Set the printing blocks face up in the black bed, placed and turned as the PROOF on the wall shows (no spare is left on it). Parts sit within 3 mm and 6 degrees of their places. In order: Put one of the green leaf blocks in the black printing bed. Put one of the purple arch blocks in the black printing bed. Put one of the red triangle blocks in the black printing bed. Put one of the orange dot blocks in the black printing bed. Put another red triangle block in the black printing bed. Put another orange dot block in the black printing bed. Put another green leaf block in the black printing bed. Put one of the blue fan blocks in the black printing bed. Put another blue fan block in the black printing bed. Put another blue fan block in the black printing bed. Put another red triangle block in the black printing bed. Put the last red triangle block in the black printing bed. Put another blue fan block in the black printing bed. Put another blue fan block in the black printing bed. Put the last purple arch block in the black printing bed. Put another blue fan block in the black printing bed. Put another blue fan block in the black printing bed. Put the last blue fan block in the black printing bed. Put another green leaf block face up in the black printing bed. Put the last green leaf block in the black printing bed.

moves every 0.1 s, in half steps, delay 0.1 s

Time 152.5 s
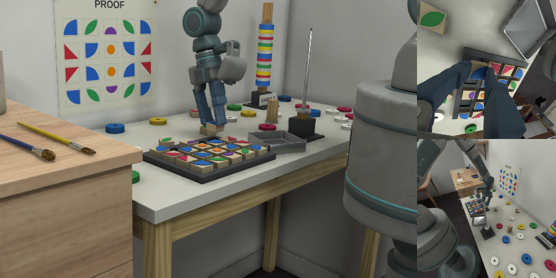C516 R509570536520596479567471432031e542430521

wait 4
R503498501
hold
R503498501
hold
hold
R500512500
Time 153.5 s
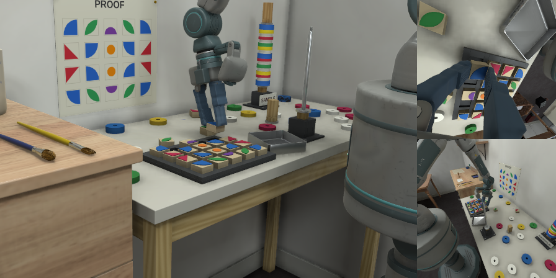C516 R509570536520596479567471432031e542430521

R500526500500502500500
R500532500
R501524502
R503518501
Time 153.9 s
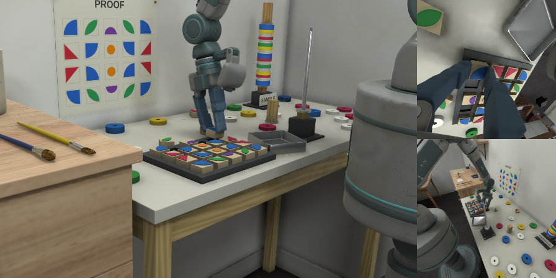C516 R509575536520596479566471431031e539435523

R502510499
R502506499
hold
R501498502
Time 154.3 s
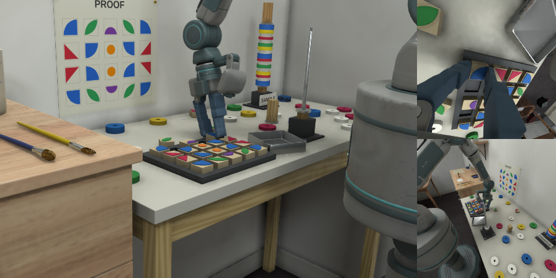C516 R509578536520596479567471431031e539436523

hold
R501498502500500500510
R501498502503500501506
hold
hold
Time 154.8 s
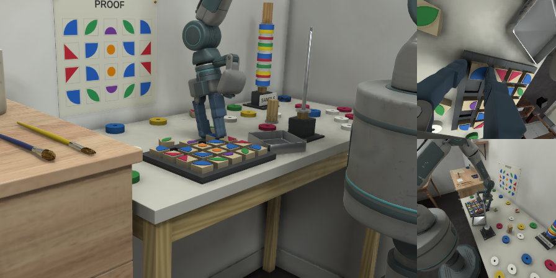C516 R509578536520596479567471431041e538436523

R500496500
R500480500
R500460500500500500505
R502444503
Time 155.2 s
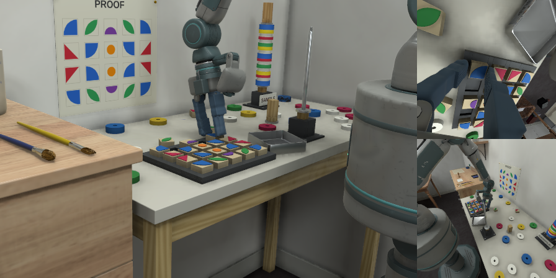C516 R509574536520596480567471431037e540433522

R502440511500502500500
R496454535500504500500
R491474562500506500500
R485492587499508498500
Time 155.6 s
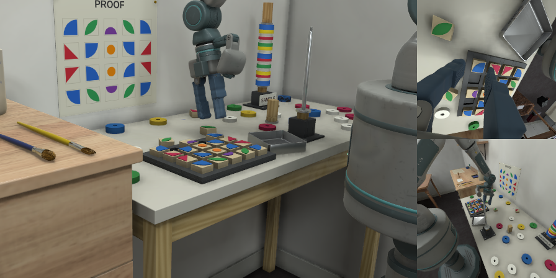C516 R508566541520596480566472430042e544429522

R484500597500510500500
R486510588500510500500
R489518570500508500500
R493528542500506500500
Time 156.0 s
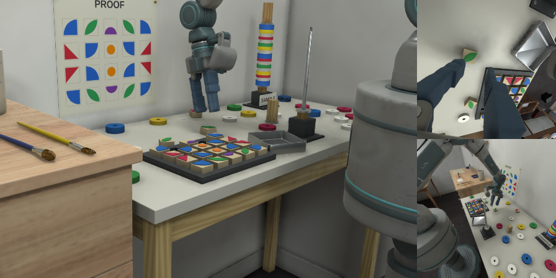C516 R504567561519595477560470426042e544438534

R498534520
R500524504
hold
hold
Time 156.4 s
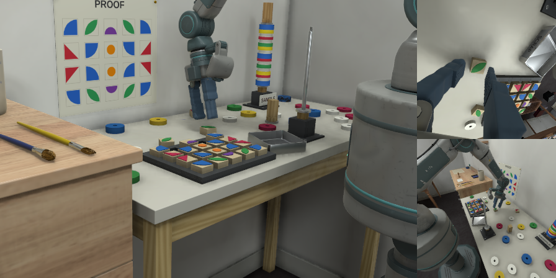C516 R504572564518596477559470425042e543443536

hold
hold
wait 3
R503510493
R506524491501498502500
